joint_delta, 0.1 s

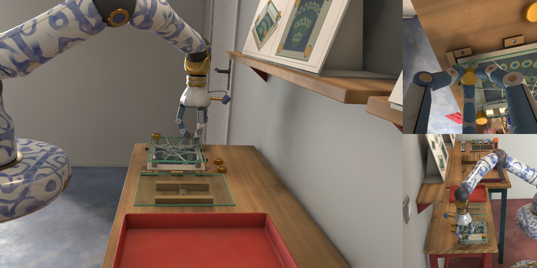R joints 7 55 57 82 -47 69 -172, 547 235 52, 0 0 -100, -67 -74 0, 19, tips 0 -17 146, 15 9 146, -16 8 146. Torso joints 497. Base. Camera 462 -717 342, 11 95 -29, 99 -10 6

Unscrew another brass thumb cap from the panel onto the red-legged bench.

R499500500499500502500486t500504499i495497498m505497498 B500500500
